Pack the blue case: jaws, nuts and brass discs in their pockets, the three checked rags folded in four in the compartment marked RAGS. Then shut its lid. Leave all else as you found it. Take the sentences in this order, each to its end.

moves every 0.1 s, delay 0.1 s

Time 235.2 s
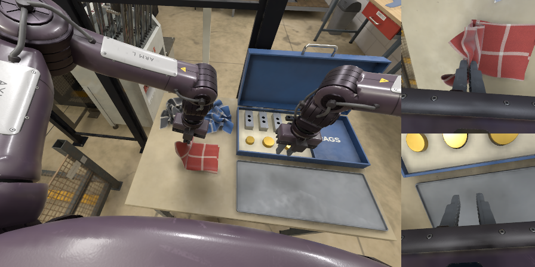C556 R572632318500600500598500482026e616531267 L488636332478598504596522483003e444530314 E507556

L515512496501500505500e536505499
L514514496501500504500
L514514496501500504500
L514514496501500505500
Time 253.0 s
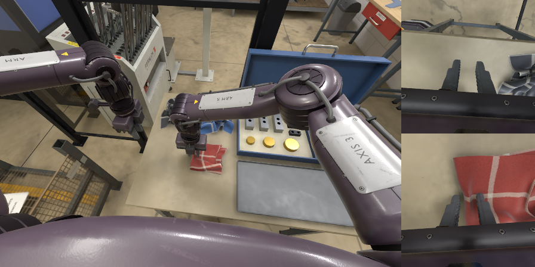C556 R492660330504600500599496488026e547552302 L441629336500600500513500599024e388539290 E507556

R499494500
R499494500499500499509
R499496500499500498500
R498498499500500497512
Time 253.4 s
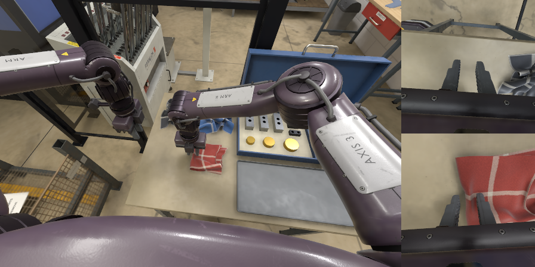C556 R491658331506600499599494488026e545551302 L441629336500600500513500599024e388539290 E507556

R499500499
R500500499500500499500
hold
hold
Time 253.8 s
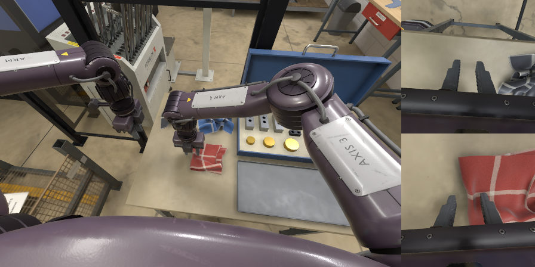C556 R491658331508600499599492488038e543551302 L441629336500600500513500599024e388539290 E507556

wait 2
R501500498
R502500498500500499500
R504500498
R505500498
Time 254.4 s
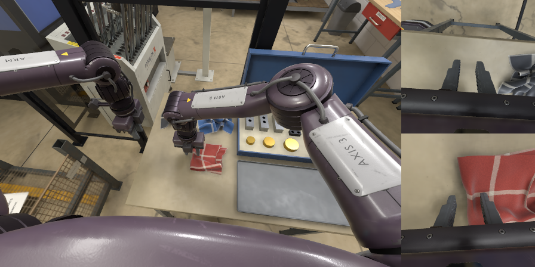C556 R491658331509600499599491488038e542552302 L441629336500600500513500599024e388539290 E507556

R505501498
R505502498
R504503498
R502503499
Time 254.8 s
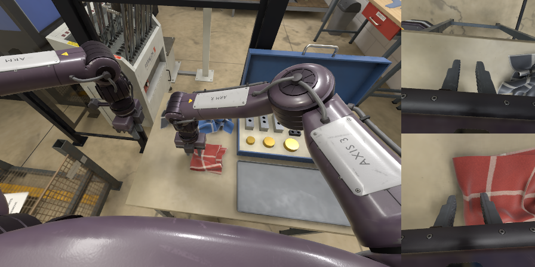C556 R493659331509600499599491488038e544552302 L441629336500600500513500599024e388539290 E507556

R501502499
R500501498
hold
R501500499
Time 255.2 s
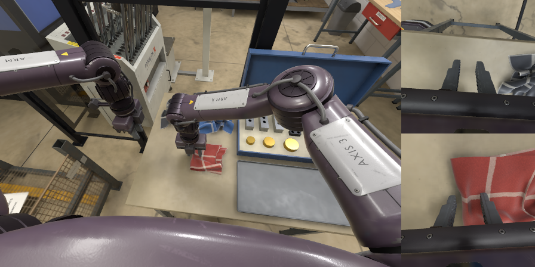C556 R493660330509600498599491488038e543553302 L441629336500600500513500599024e388539290 E507556

hold
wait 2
R501500499
hold
R501500498
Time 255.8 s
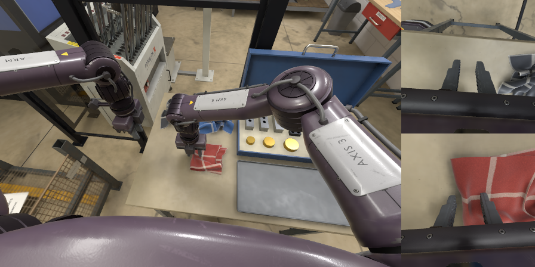C556 R493661331509600499599491488038e543553302 L441629336500600500513500599024e388539290 E507556

R501500499
R501500499
hold
R501500498
R501501499
hold
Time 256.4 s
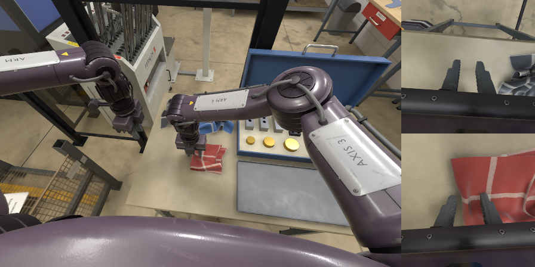C556 R493661331509600499599491488038e543553302 L441629336500600500513500599024e388539291 E507556

R501501499500500500495
hold
hold
R501501499500500500505
R502501498500500499496
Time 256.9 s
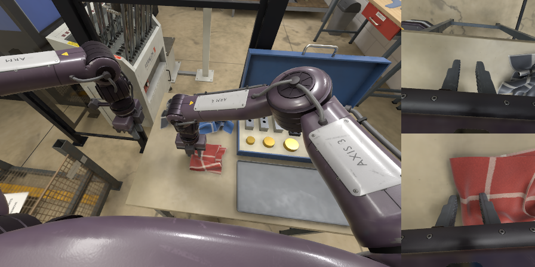C556 R493661331509600499599491488033e543553302 L441630336500600500513500599024e388539291 E507556

R503501498
R504501498500501500494
R505501498
R505500498500500500495
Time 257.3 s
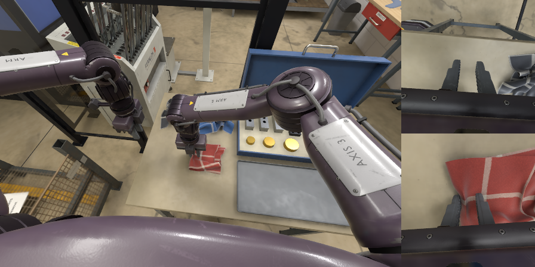C556 R494661331509600499599491487023e544553302 L441630336500600500513500599024e389539291 E507556

R504500498
R503500499500500500495
R504500499
R504501498500500500496
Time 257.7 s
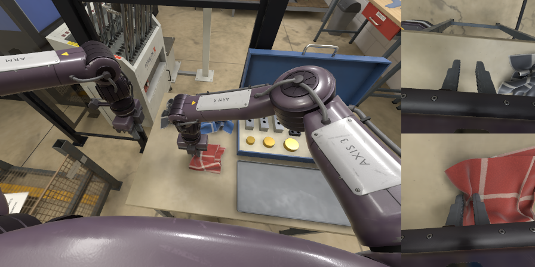C556 R495661331509600499599491487014e545553302 L441629336500600500513500599024e388539291 E507556

R504501498
R504500498500500500497
R504500498
R504501499
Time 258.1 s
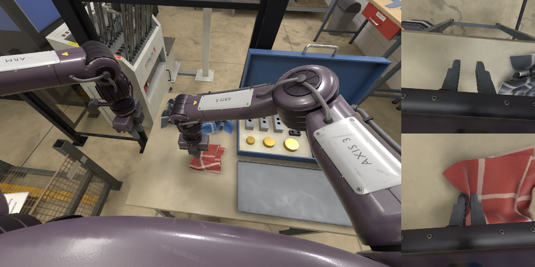C556 R496661330509600498599490487007e546553302 L441629336500600500513500599024e389539291 E507556

R504501499
R504500498
hold
hold
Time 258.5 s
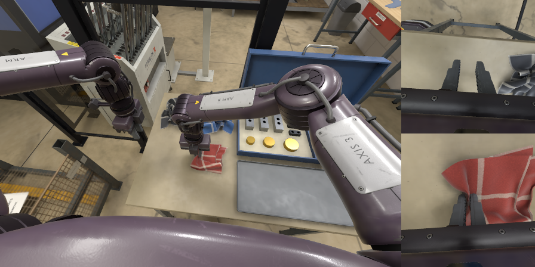C556 R497661330509600498599490487006e547552303 L441629336500600500513500599024e389539291 E507556

hold
hold
R501499499
hold
R501499499501500500495
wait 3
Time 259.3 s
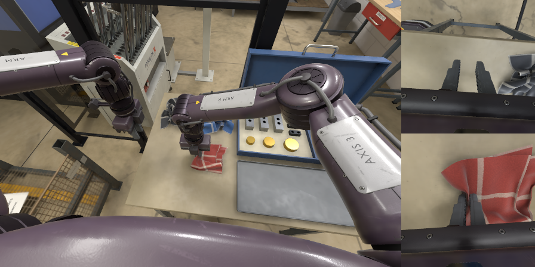C556 R497661330510600499599490487006e547552303 L441629336500600500513500599024e388539290 E507556

R501499498
hold
R501500499
hold
hold
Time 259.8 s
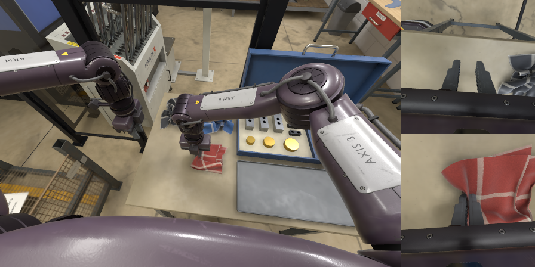C556 R497660330510600499599490487003e547552303 L441629336500600500513500599024e388539291 E507556

R502498498
R504495498
R507491498
R510487498499500499500
R512483498
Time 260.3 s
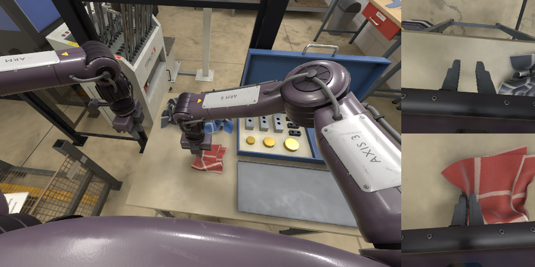C556 R499658330510600499599490487003e550549303 L441630336500600500513500599024e388539290 E507556

R514481497500500499500
R515479497500500498500
R515478497
R515478498
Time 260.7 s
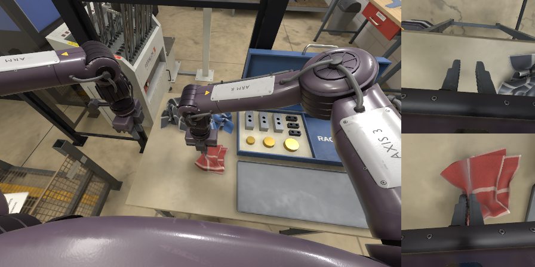C556 R505649329512599499598488487003e556543303 L441629336500600500513500599024e388539290 E507556

R516478498500499498500
R516478498
R515478498499500498500
R515478499e508479495
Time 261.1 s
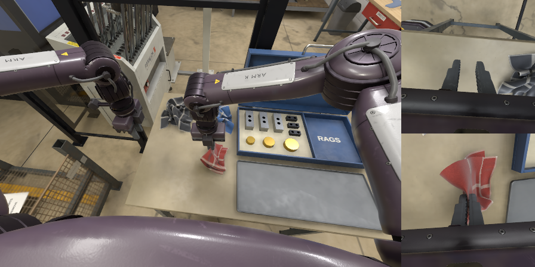C556 R511640329514599499598486488003e562537302 L441629336500600500513500599024e388539290 E507556

R515478500e506475494
R515478501e509480494
R515478501e511485494
R515478501e511487494
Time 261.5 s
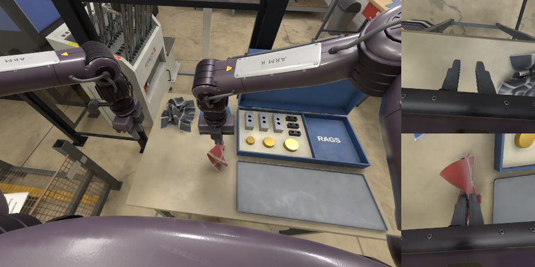C556 R518630329515599498598485488003e567527299 L441630336500600500513500599024e388539290 E507556

R515479502e508484493
R513481502e504481492
R511484501e503484493
R510486500
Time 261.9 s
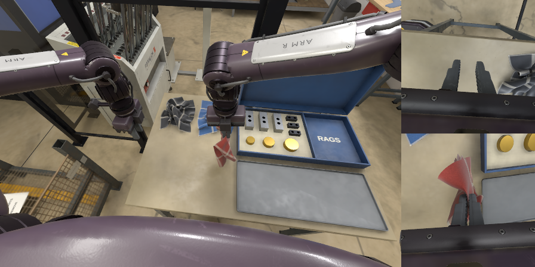C556 R523621331515599498598485488003e570519295 L441630336500600500513500599024e388539290 E507556

R508489500
R506492500
R504495499
hold
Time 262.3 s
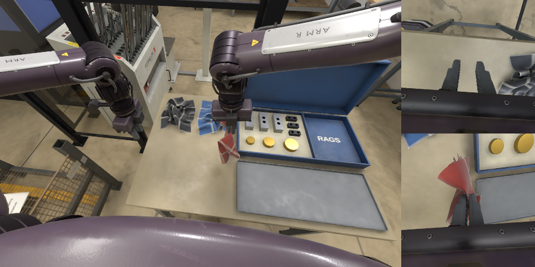C556 R526617331515599498598485488003e572517294 L441630336500600500513500599024e388539290 E507556

hold
hold
hold
hold
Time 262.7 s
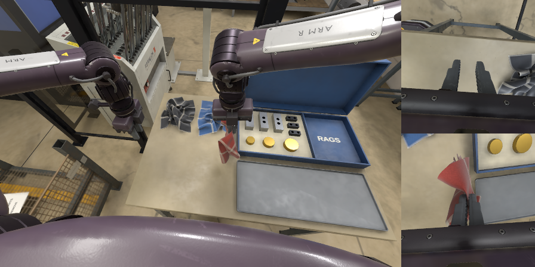C556 R526617331515599498598485488003e572517294 L441630336500600500513500599024e388539290 E507556

hold
hold
hold
hold
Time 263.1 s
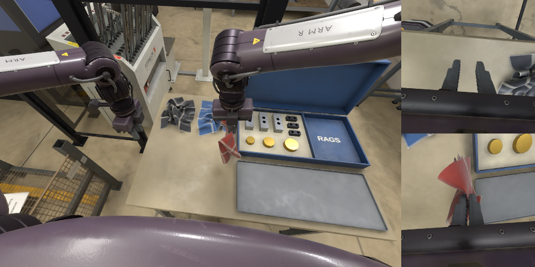C556 R526617331515599498598485488003e572517294 L441630336500600500513500599024e388539290 E507556

hold
hold
hold
R502499499
R507499499
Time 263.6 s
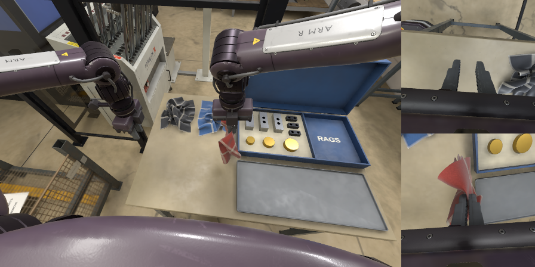C556 R526617331515599498598485488003e572517294 L441630336500600500513500599024e388539290 E507556

R513499499
R522499499500500499500
R531500499
R540500499500500499500
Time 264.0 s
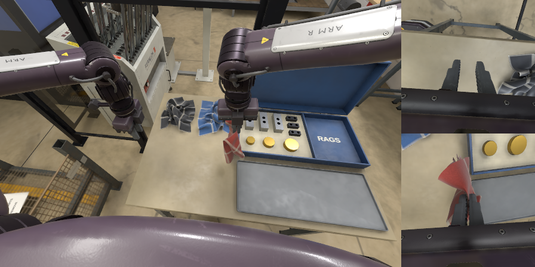C556 R533617331516599498598484488003e578517292 L441630336500600500513500599024e388539290 E507556

R547499500500500498500
R550499500500500497500e522496487
R550499500e521496486
R549499500500500498500
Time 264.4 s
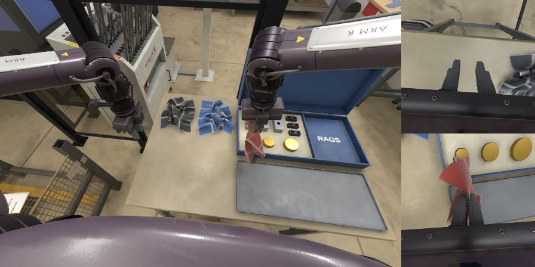C556 R554617332518598498598481488003e590515285 L441629336500600500513500599024e388539290 E507556

R550499500500501497500
R551500499500501497500
R550499500500500498500
R550499500500500498500e514500488
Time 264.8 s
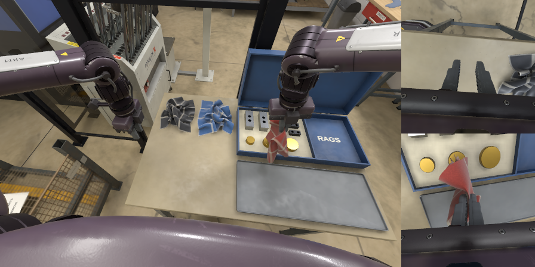C556 R576617332522598497597478488003e600516278 L441629336500600500513500599024e388539290 E507556

R550500500500500497500
R549499502500500497500e514508492
R549499502500500496500e515512493
R550501503499500496500
